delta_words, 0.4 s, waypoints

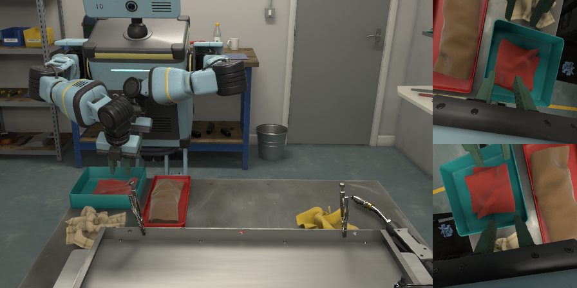R -275 536 1164, -8 94 34, 99 10 -3, 32. L -267 535 1279, -10 92 -38, -99 -10 2, 33. Base. Camera 659, 0 36 93, 100 -1 0

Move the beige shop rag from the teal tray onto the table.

R left 63 down 5 near 42 cw 26 tipright 4 L right 15 down 2 near 29 tipaway 3 cw 6 tipright 3 B500500500
